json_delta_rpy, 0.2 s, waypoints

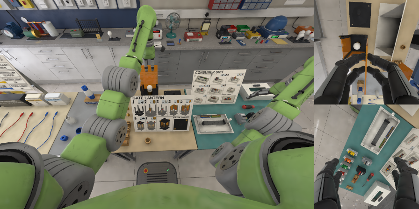R 401 -605 318, 0 0 -100, 86 51 0, 126, tips 18 -74 147, 18 74 147, -18 74 147, -18 -74 147. L 658 19 379, 0 0 -100, -100 -1 0, 0, tips 18 6 146, 18 -7 147, -18 -8 147, -18 6 146. Base. Head -2 56. Camera 106 -6 802, 55 -2 -83, -4 -100 0

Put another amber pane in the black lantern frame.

{"right": {"position": {"x": 0.1, "y": -0.5, "z": -0.1}, "thumb": {"thumb_x": 0.0, "thumb_y": 0.1, "thumb_z": 0.0}, "index": {"index_x": 0.0, "index_y": -0.1, "index_z": 0.0}, "middle": {"middle_x": 0.0, "middle_y": -0.1, "middle_z": 0.0}, "ring": {"ring_x": 0.0, "ring_y": 0.1, "ring_z": 0.0}}, "left": {"position": {"x": 0.3, "y": 1.1, "z": -2.6}, "rotation": {"roll": 0.3, "pitch": -0.2, "yaw": 0.0}, "thumb": {"thumb_x": 0.0, "thumb_y": -13.9, "thumb_z": -7.0}, "index": {"index_x": 0.0, "index_y": 22.1, "index_z": -12.0}, "middle": {"middle_x": 0.0, "middle_y": 22.1, "middle_z": -12.0}, "ring": {"ring_x": 0.0, "ring_y": -21.9, "ring_z": -12.9}}}
